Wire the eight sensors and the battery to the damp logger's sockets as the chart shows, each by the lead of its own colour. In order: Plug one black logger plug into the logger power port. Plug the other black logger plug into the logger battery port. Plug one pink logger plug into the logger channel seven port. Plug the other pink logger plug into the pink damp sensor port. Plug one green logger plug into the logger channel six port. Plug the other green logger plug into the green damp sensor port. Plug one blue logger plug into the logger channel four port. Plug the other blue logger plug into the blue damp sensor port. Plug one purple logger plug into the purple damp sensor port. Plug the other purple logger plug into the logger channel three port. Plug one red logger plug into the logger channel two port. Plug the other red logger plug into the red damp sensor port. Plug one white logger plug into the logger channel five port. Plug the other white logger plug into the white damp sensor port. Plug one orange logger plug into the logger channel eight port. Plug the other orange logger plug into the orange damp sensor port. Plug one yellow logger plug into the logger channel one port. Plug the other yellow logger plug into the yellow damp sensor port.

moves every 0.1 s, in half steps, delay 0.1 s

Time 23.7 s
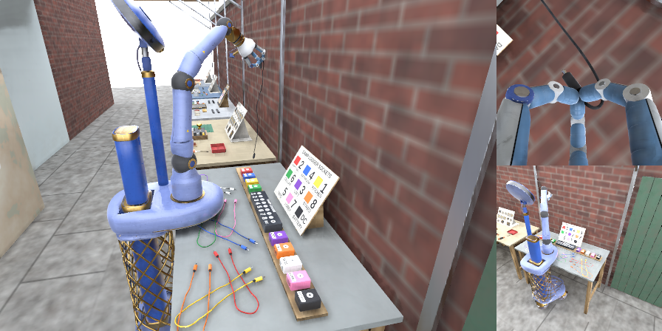C522 R515520632565561544546421541001t500491631i510503633m494501633e431537563

R488480351493500505500
R493488348491500506500e482502454
R497492349491502502500e486504457
R503494348494502499500
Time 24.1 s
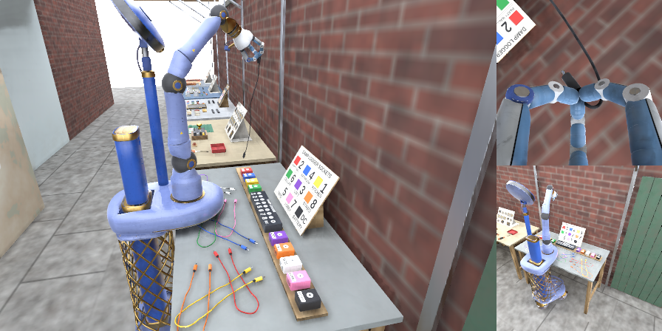C522 R512514596563564543548424544001t500491631i510503633m494501633e424537549

R509494349495502493500
R515494348494500487500
R521496349492500480500
R525496350488502475500e485512450
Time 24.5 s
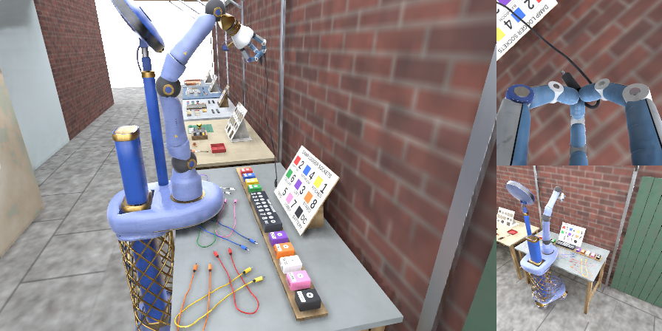C522 R514512563568561541542422546001t500491631i510503633m494501633e421539540

R531498351485504471500
R536500354482504468500
R544506356478504467500
R551510361474504466500
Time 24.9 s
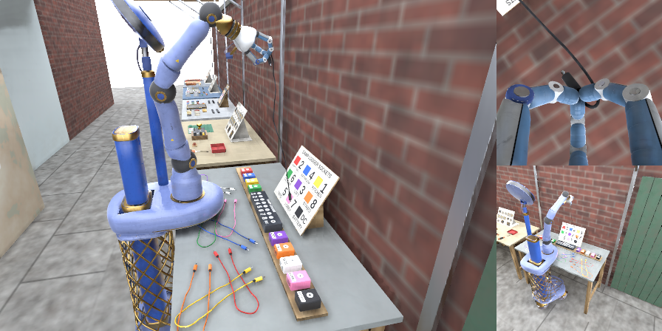C522 R521512531580548535525419554001t500491631i510503633m494501633e420542528

R560516371474506468500
R564518380474506468500
R570520391474506468500
R574524400474506468500
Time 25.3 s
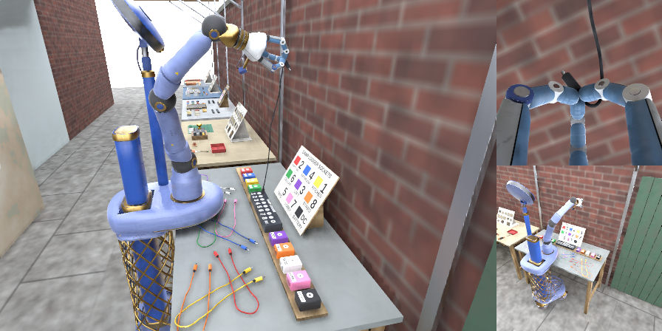C522 R534515503590534526508427568001t500491631i510503633m494501633e424548514

R579526409474506468500
R579528416476506467500
R581536420476506467500
R580544422475506469500
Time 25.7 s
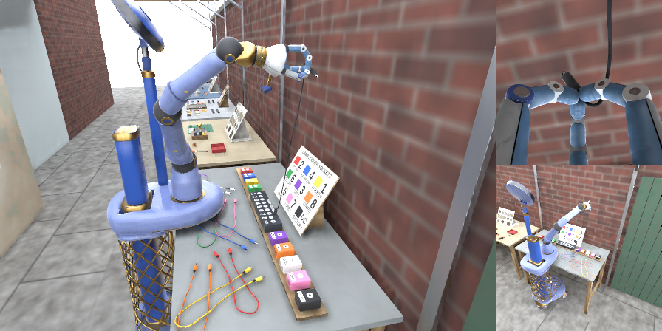C522 R551521483597516519494440580001t500491631i510503633m494502633e432558501

R574548431477504471500
R564550443482504476500
R544540460489504484500
R527526479492504490500
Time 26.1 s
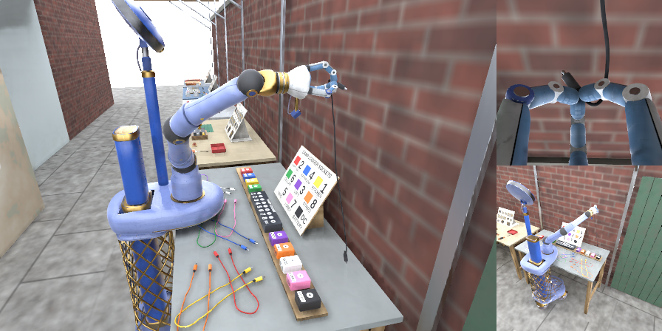C522 R566532469599501517486453587001t500491631i510503633m494502633e441571491

R512512492
hold
hold
hold
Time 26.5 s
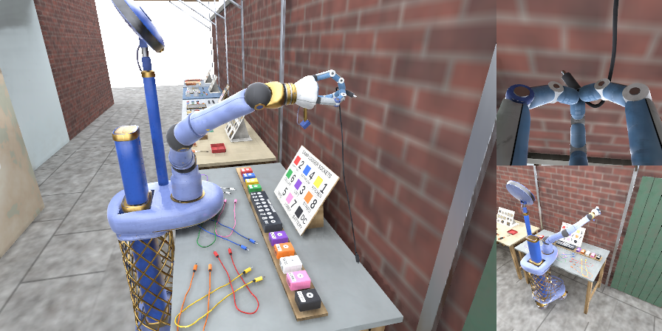C522 R568534467599498515485456589001t500491631i510503633m494502633e442573490

hold
hold
hold
hold
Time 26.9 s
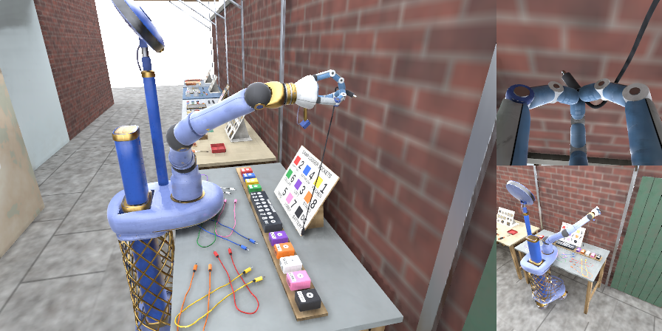C522 R568534467599498515486456589001t500491631i510503633m494502633e442573490

hold
hold
hold
hold
